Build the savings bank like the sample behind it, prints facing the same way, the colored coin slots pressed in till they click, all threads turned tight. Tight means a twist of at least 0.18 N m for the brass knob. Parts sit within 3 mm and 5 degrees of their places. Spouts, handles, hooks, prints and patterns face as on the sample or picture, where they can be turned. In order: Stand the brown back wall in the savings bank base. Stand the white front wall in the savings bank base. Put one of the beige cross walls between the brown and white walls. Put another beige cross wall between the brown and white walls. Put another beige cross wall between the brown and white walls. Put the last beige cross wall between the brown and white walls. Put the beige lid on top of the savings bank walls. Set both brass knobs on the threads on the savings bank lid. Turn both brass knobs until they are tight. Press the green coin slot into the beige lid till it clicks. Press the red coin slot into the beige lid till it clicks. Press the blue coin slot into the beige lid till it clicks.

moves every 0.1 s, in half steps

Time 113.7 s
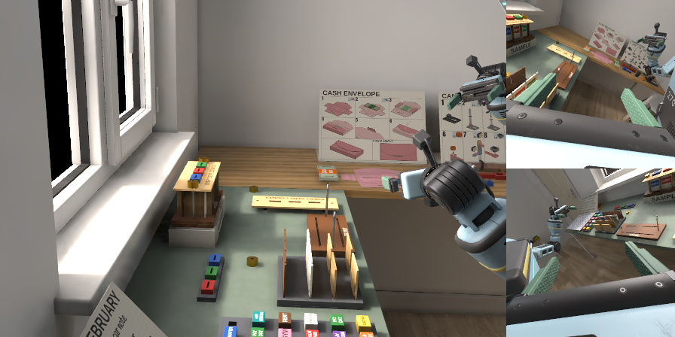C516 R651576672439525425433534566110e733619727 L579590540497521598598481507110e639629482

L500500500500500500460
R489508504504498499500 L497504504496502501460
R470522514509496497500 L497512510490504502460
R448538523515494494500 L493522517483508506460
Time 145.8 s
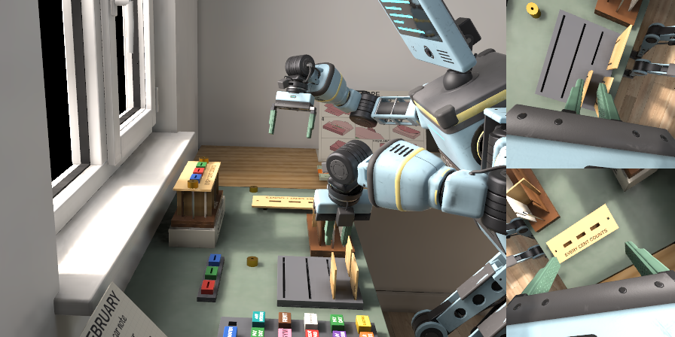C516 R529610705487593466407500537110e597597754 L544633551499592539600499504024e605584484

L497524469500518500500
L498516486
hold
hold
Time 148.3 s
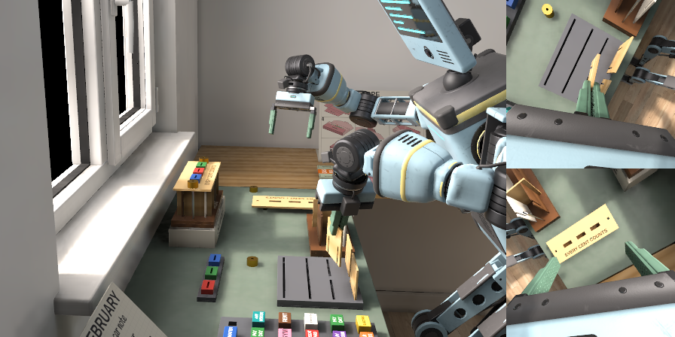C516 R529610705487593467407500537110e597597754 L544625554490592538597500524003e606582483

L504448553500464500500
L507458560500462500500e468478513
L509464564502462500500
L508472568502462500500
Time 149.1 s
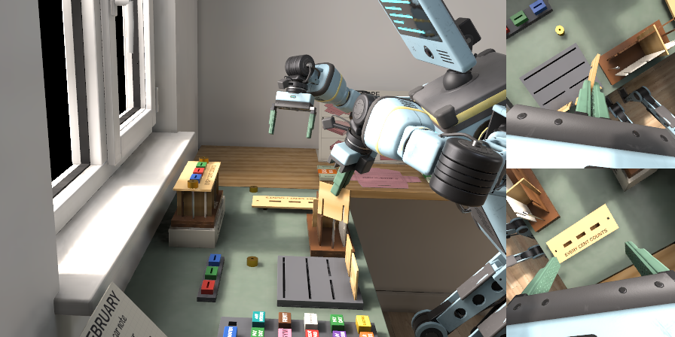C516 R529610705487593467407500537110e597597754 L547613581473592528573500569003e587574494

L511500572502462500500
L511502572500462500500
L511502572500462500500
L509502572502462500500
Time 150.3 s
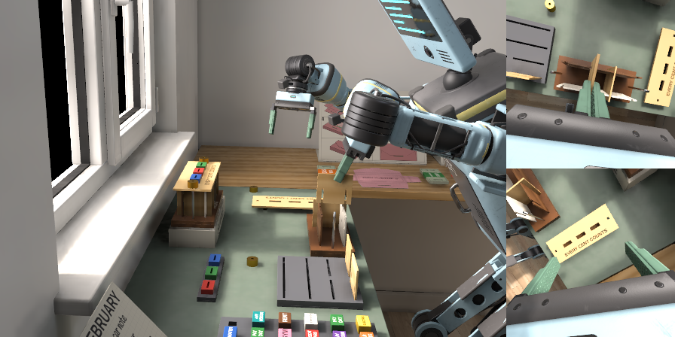C516 R529610706487593467407500537110e597597754 L553619623461592501505501600003e557563548

hold
hold
hold
L496504499502498498500
L492508497
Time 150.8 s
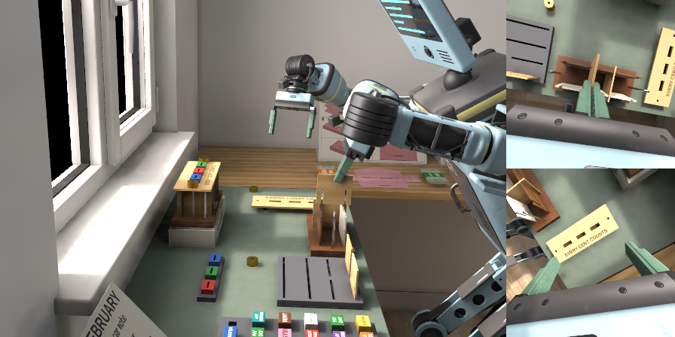C516 R529610705487593467407500537110e597597754 L553619624461592502505500600003e556563548

L494510497500498498500
L498512500
L500514502
L500512500
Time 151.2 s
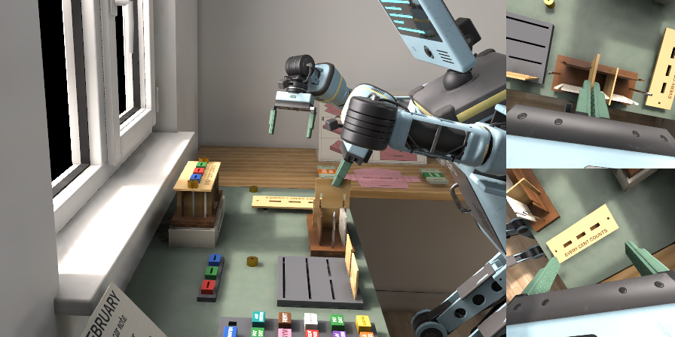C516 R529610705487593467407500537110e597597754 L552622623462592502504500600003e556565548

hold
L500502500
hold
hold
L500514500
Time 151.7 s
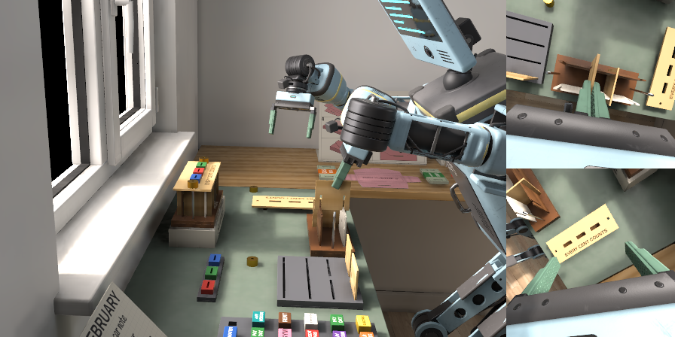C516 R529610705487593467407500537110e597597754 L552623623462592502504500600003e556566548

L500528500
L502534500
L500530500
L500522500
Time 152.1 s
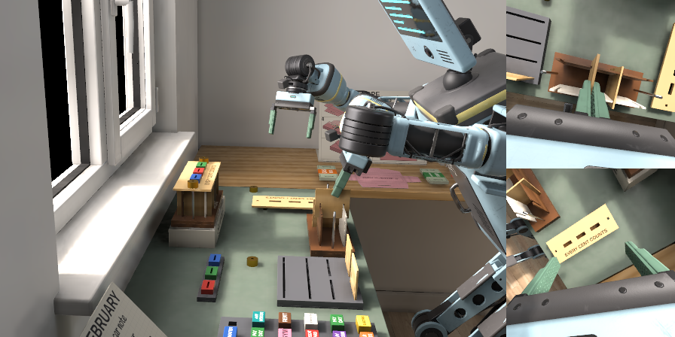C516 R529610705487593467407500537110e597597754 L552630623462592502504500600003e555570549

L500516500
L502512500
L502512500
hold
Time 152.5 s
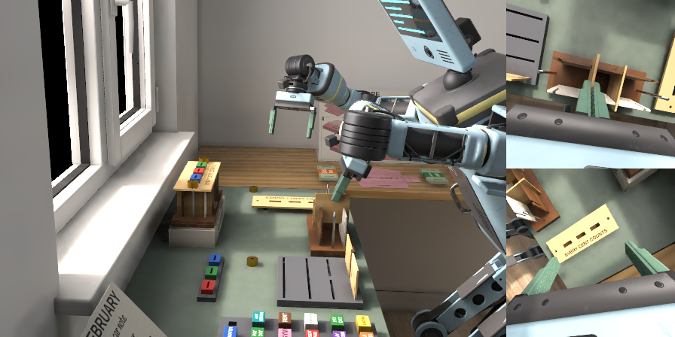C516 R529610705487593467407500537110e597597754 L552633623462592502504500600003e555572549

hold
L500500500
Le500492498
hold
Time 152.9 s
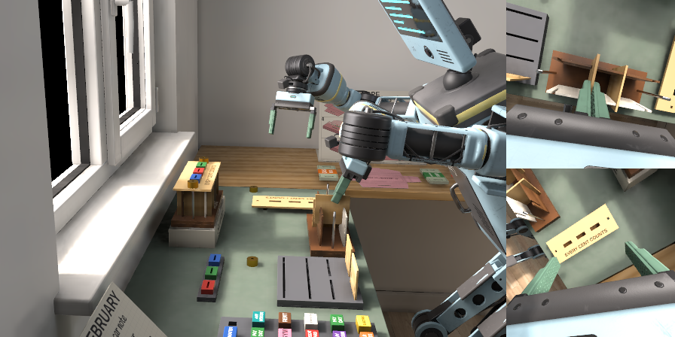C516 R529610705487593467407500537110e597597754 L552633623462592502504500600003e555571549

hold
L500514500
L500528500
L500534500
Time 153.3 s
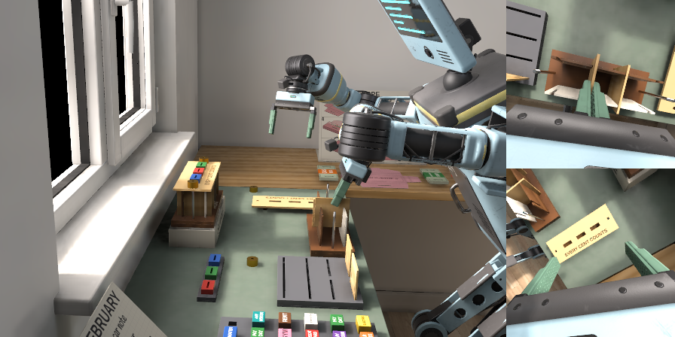C516 R529610705487593467407500537110e597597754 L552636623462592501503500600003e555573549

L500530502
L502524502
L502516500
hold
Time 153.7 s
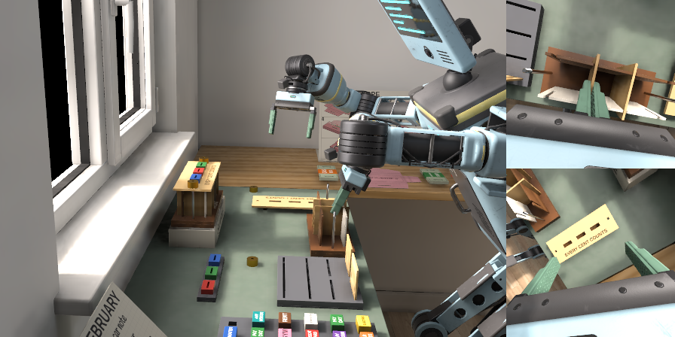C516 R529610705487593467407500537110e597597754 L552641623461592501504500600003e554576550

L500504500500500498510
hold
hold
hold
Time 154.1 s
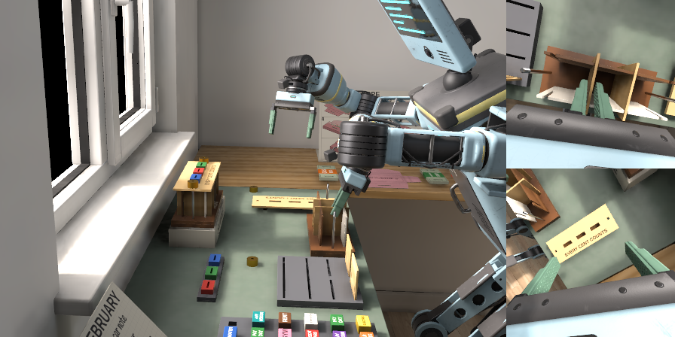C516 R529610705487593467407500537110e597597754 L552642623462592502504500600013e554577550

hold
hold
L500474498
L501452496500502500500
L501450490500512502500
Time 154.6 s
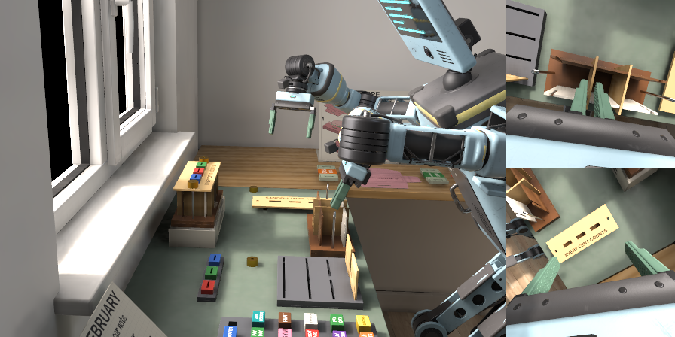C516 R529610705487593466407500537110e597597754 L552635623462592502505500600013e555574549

L501460482500524500500e510472459
L498470471500532500500e517474442
L500480462500538500500
L502488458500538500500
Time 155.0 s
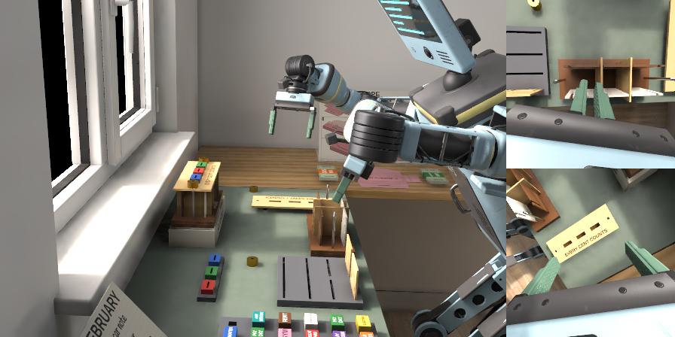C516 R529610705487593466407500537110e597597754 L553630616463592512530499595013e558569537

L502490458500538500511
L502494460500538500500
L502496460500536500500
L502498458500536500500
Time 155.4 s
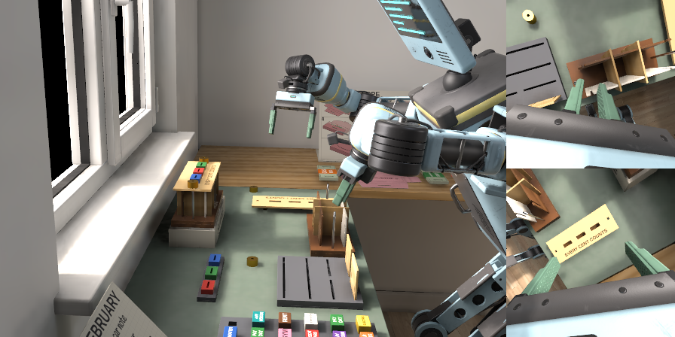C516 R529610705487593466407500537110e597597754 L553628607468592522555499583024e565571521

L502498460498536500500
L502500460498534500500e539506441
Re504494503 L504502460500534500500e543504444
L502504458500536500500
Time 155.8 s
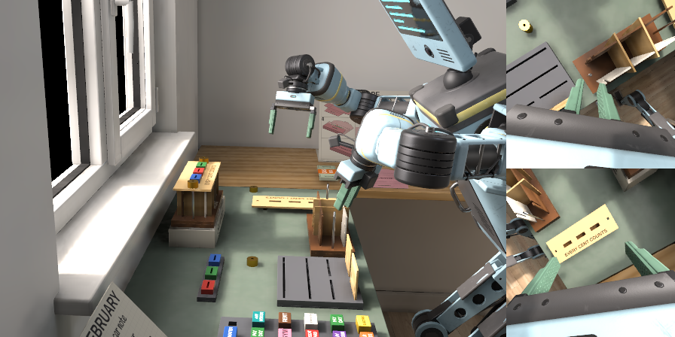C516 R529610705487593467407500536110e597596754 L554628598475592529575500566024e573572507

L503504456498538498500
L503504456498538500500
L504506458500538500500
L504508458500538500500
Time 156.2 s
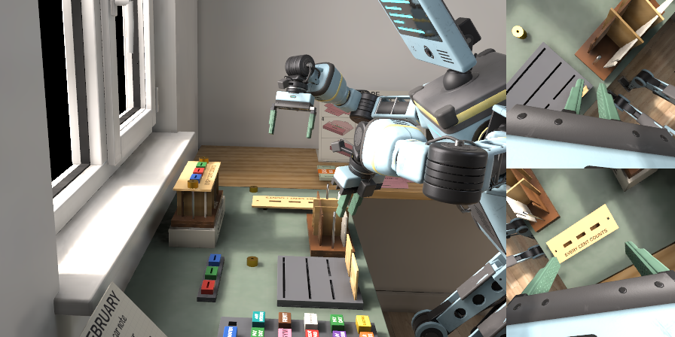C516 R529610705487593467407500537110e597596754 L554629590483592534589500546024e584575497

L503508456498538500500
L503512456498538500500
L504514456500538500500
L504518460500536500500
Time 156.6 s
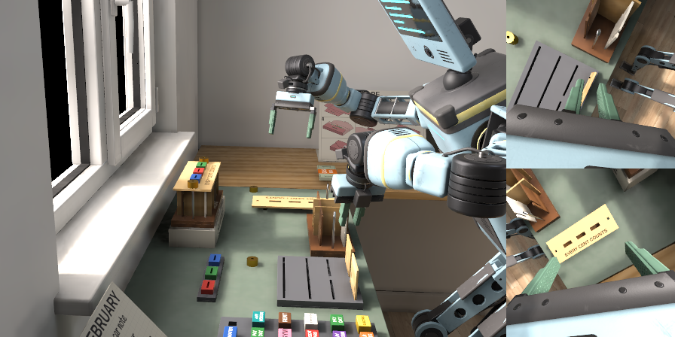C516 R529610705487593466407500537110e597596754 L555632579494592538599500516024e592578490

L503522464500536500500
L502522474500530500500
L502518484498520500500
L501510494
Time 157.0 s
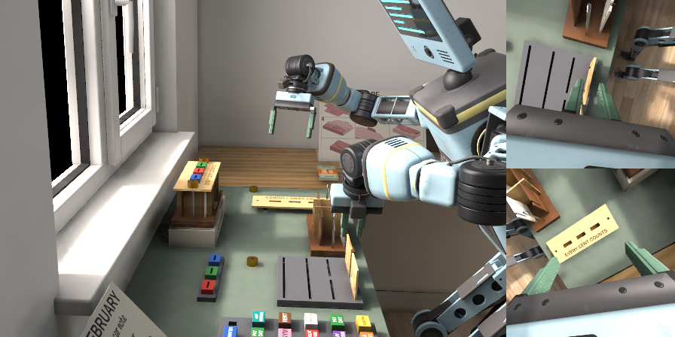C516 R529610705487593467407500537110e597596754 L556636574501592538600500498024e595581488

hold
L500500500
hold
L500502500
L500518502500502500500e498500500
L500536502e496504501
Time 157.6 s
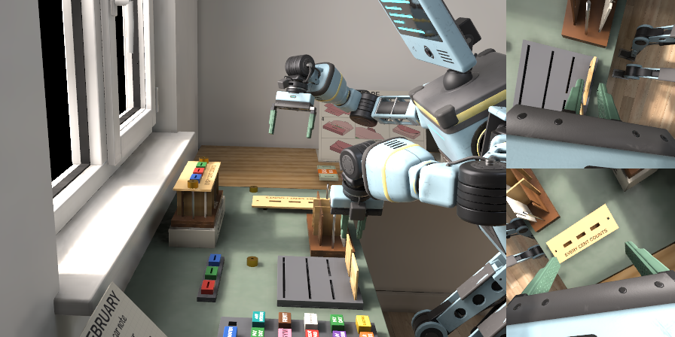C516 R529610705487593467407500537110e597596754 L556638574502593538600500496024e595581489

L498542502500502502500
L500538502
L500524500
L500508500
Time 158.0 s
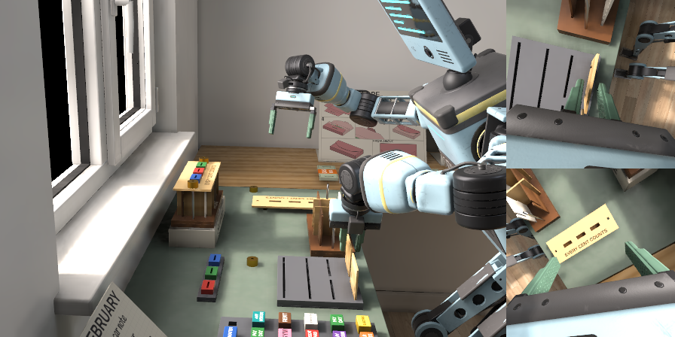C516 R529610705487593467407500537110e597596754 L556646574501593538600501495024e594583489

hold
L500500500500500500476
hold
hold
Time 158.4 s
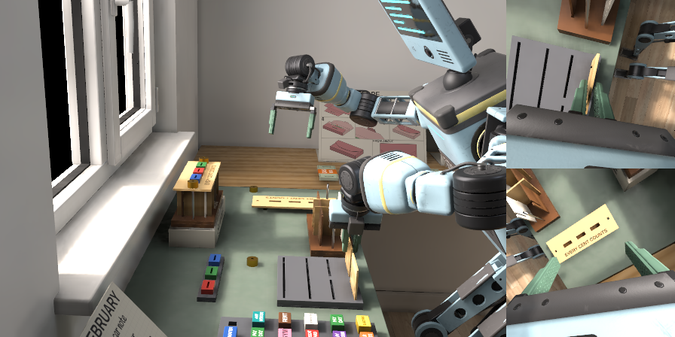C516 R529610705487593467407500537110e597596754 L556646574501593538600501496005e594583489

hold
hold
hold
L500476500
L500450500
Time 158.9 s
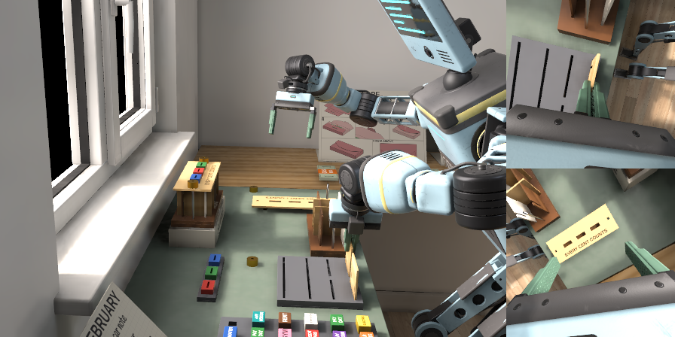C516 R529610705487593467407500537110e597596754 L556644574501593538600500496003e594583489

L500422500500496500500
L501408504500490500500
Re500500500 L500410512500478500500e500464502
L497424522500468500500e491464509
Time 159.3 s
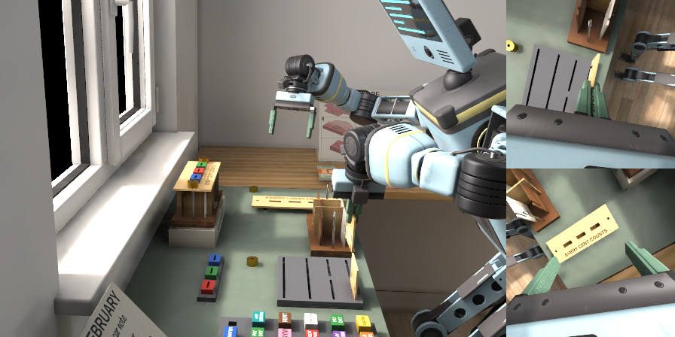C516 R529610705487593467407500537110e597596754 L556626576498593538600501504003e595577489

L497436536500464500500e477468517
L499446548500464500500e466466525
L499460561500464500500e454464536
L498472570502464500500e447462547
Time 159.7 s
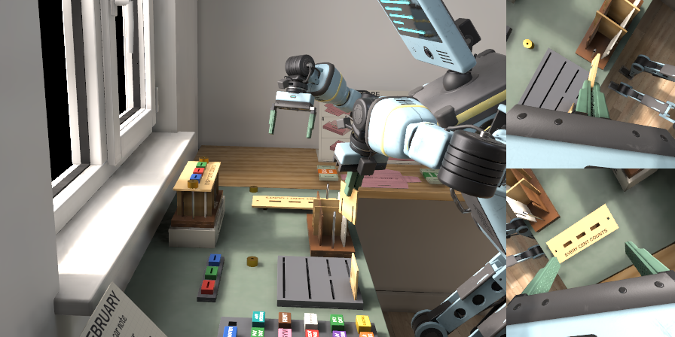C516 R529610705487593467407500537110e597596754 L555614586488593536595501531003e588569494

L497484572502466500500
L498494570502468500500
L498500566502466500500
L498498564500464500500
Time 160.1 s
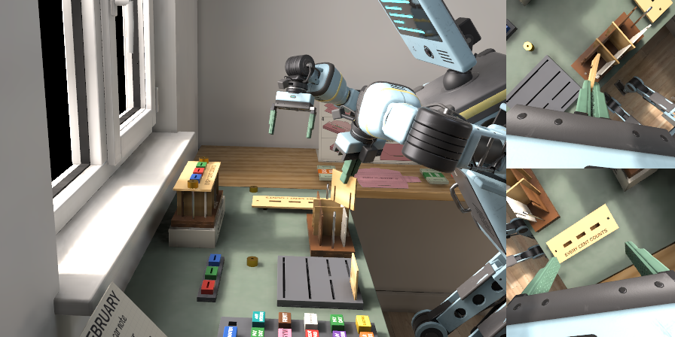C516 R529610705487593467407500537110e597596754 L555612601479592532584500554003e576562508

L498498564500464500500e454464576
L498500566502462500500e459462583
L499500563502462500500
L499500561502464500500
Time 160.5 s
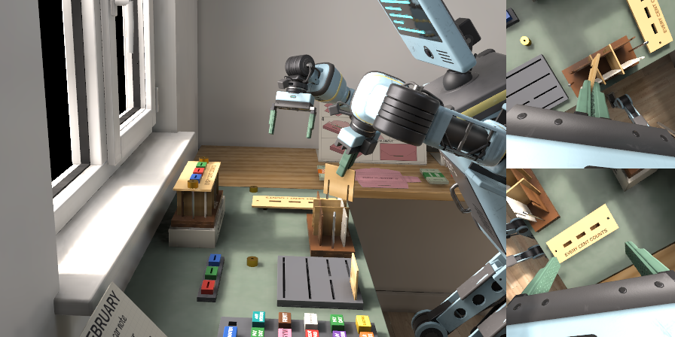C516 R529610706487593467407500537110e597596754 L554611614472592526569500573003e567555525

L500500571500464500500
L500502581500464500500
L502504581500464500500e482476610
L501506575502464500500e491480602
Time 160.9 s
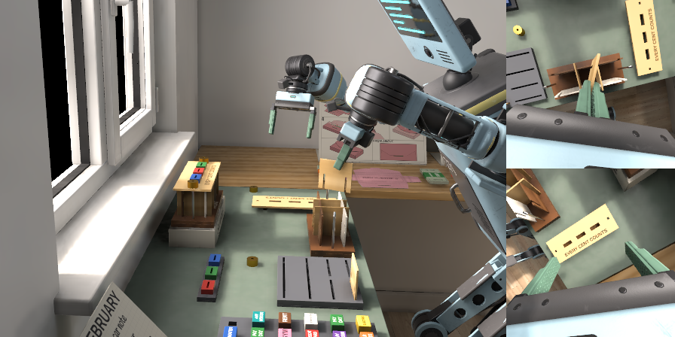C516 R529610706487593467407500537110e597596754 L554612632466593516544500590003e561550548

L500506569502464500500e496488596
L500510567502464500500e500496595
L500516567500464500500e504500594
L501520563500468500500
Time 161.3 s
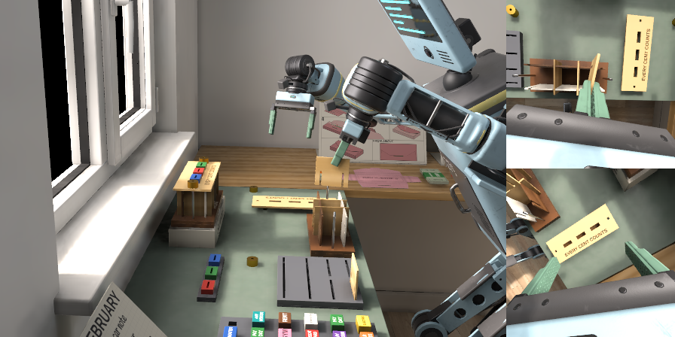C516 R529610705487593467407500537110e597596754 L554614645463593508521500598003e561549569

L501524545502476500500
L500526524502484500500
L501516510
hold
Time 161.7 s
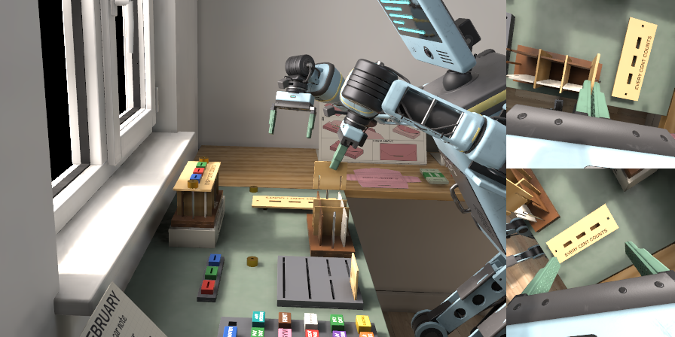C516 R529610705487593467407500537110e597596754 L554619653462593502504499600003e562551579

L500500500
hold
hold
L498506500498500500500
L496510499498498500500
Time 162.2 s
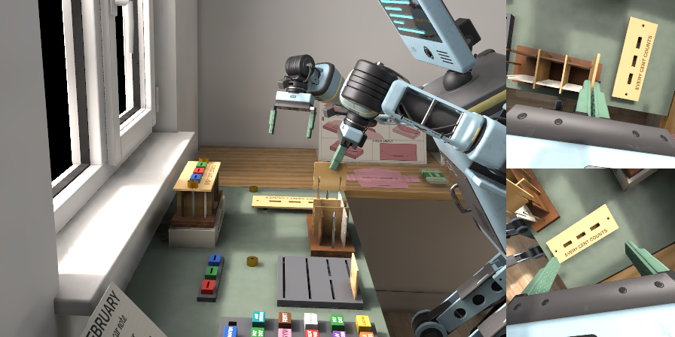C516 R529610705487593467407500537110e597596754 L554620653462593502504500600003e562551579

L498512500
L500514500
L500514500
L500512500
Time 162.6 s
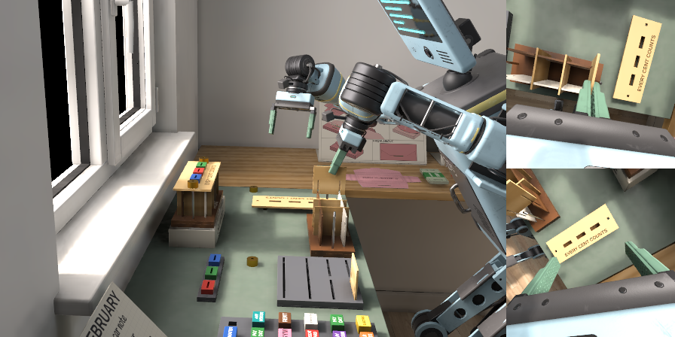C516 R529610705487593467407500537110e597596754 L554623653462593501504500600003e561553580

hold
L500502500
hold
hold
L500514500
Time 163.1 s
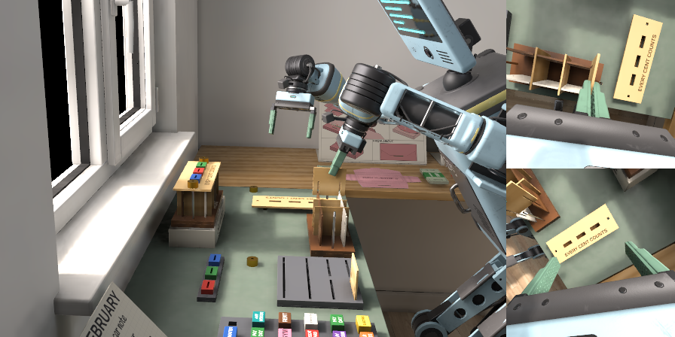C516 R529610705487593467407500537110e597596754 L554623653462593501504500600003e561553580

L500528500
L502534500
L502530500
L500522500
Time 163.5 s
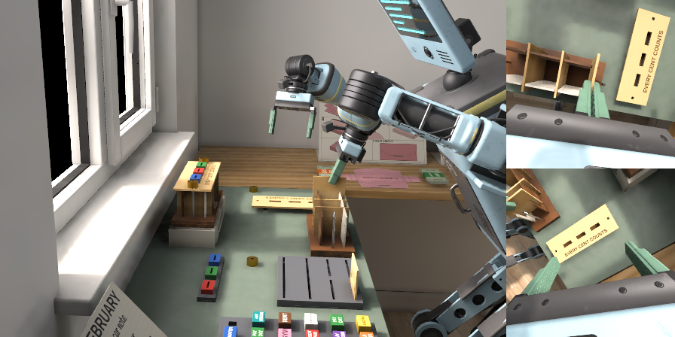C516 R529610705487593467407500537110e597596754 L554630653462593501504500600003e560557581

L500516500
L500514500
L500512500
L500508500
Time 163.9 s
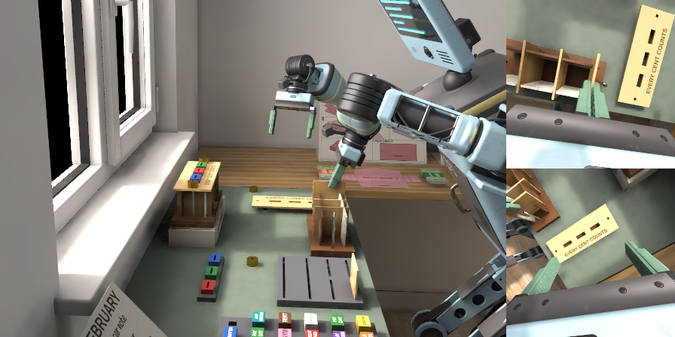C516 R529610705487593467407500537110e597596754 L554633653462593501504500600003e560558582

hold
hold
hold
L500514500
L500528500
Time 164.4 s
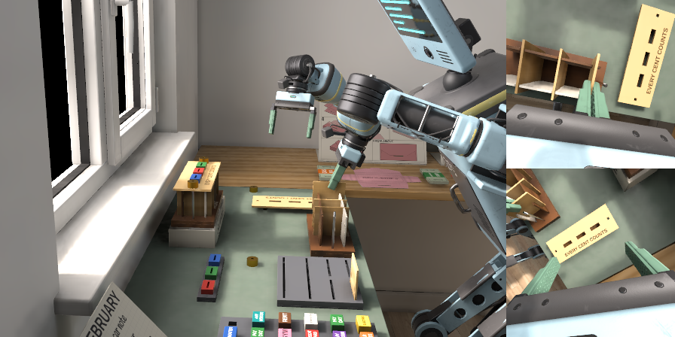C516 R529610705487593467407500537110e597596754 L554634653462593501504500600003e559559582

L500534500
L500530500
L500522500
L500516500
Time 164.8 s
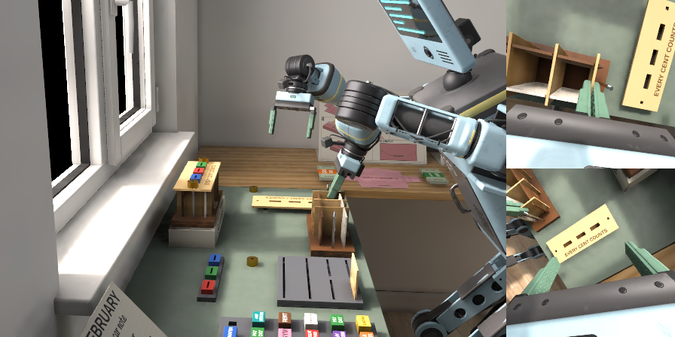C516 R529610705487593467407500537110e597596754 L554641653462592501504500600003e559563583

hold
L502504500500500498510
hold
hold
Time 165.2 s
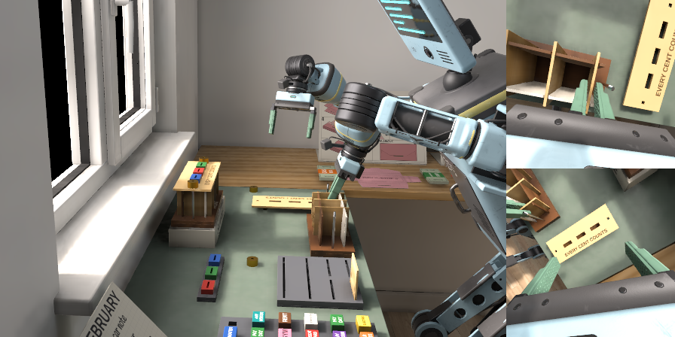C516 R529610705487593467407500537110e597596754 L554642653463593501504500600013e558564583

hold
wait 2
L500476500e505478497
L498454498500502502500
L500448488500508502500
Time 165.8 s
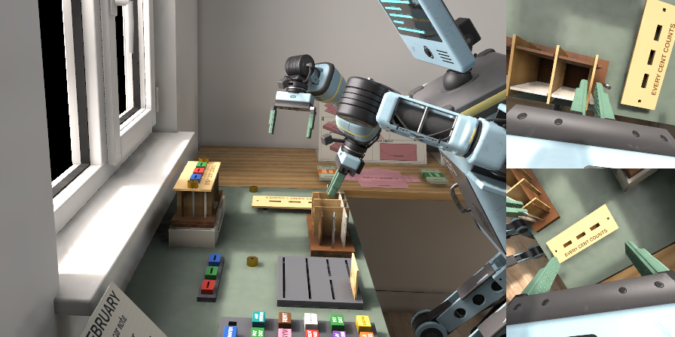C516 R529610705487593466407500537110e597596754 L554637653462593502504500600013e559560582

L500458474500514500500
L497466451500524500500
L497476427500532500500
L499484413500534498500
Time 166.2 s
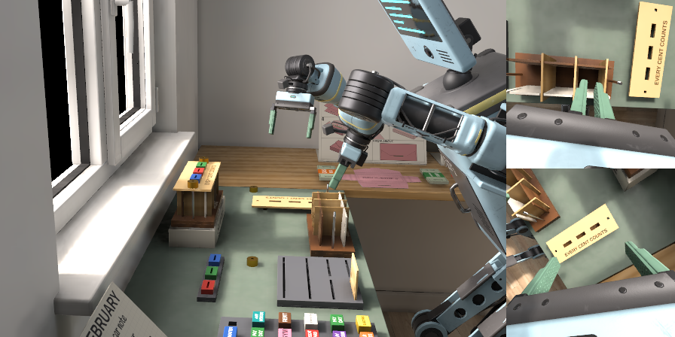C516 R529610706487593466407500537110e597596754 L554629643463592508521500598013e558555568

L500490407500534498511e505492382
L497496409498530500500e513494387
L499498415498528500500e518500390
L499500423500532500500e525506397
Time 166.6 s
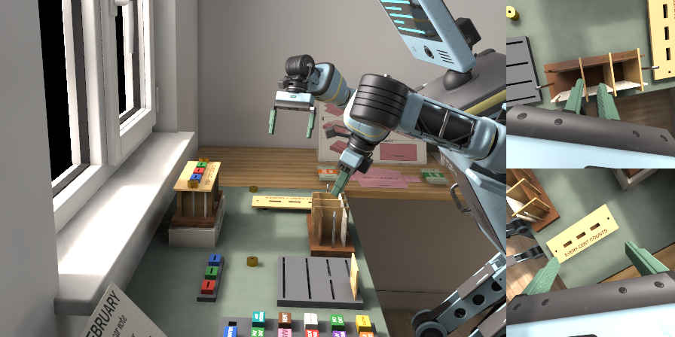C516 R529610705487593466407500537110e597596754 L553628624466593516544500590024e560554542

L500500429500536500500
L501500427498536500500
L500500421498536500500
L500500417498538500500
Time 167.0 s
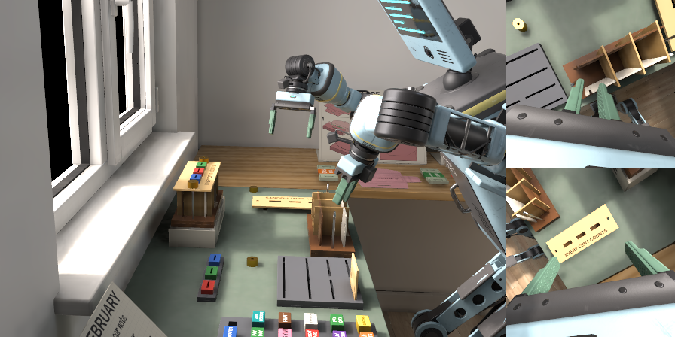C516 R529610706487593466407500537110e597596754 L554628609471593524564500577024e569558519

L500500415500538498500e570524397
L500500421500538500500
L501500425498538500500
L501502425498536500500
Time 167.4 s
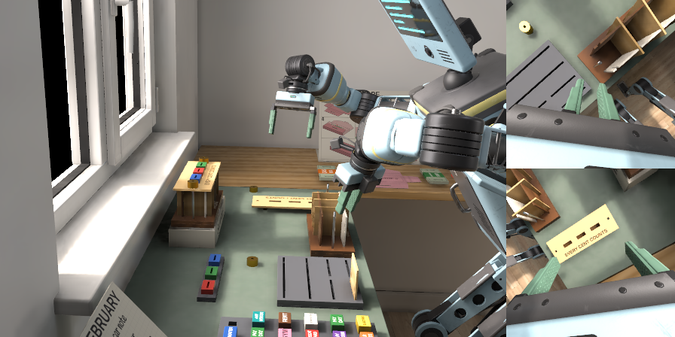C516 R529610705487593466407500537110e597596754 L554628590480593532584500553024e584564499

L500502421498532500500
L501502413498532500500
L500504405500534500500
L500508403500536500500
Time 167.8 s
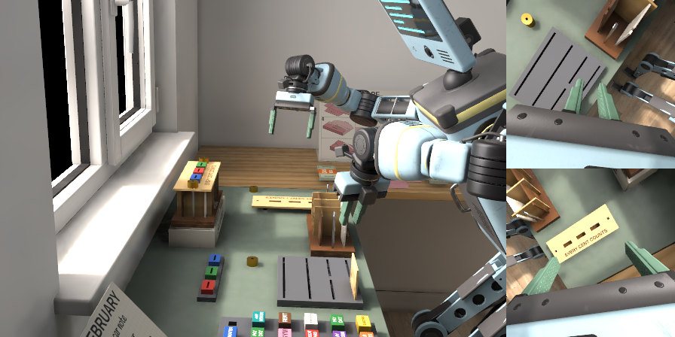C516 R529610705487593466407500537110e597596754 L554628571488593536595500531024e601572486

L500512407498536500500
L499520413498538500500
L500526421498536500500
L501528441500528500500
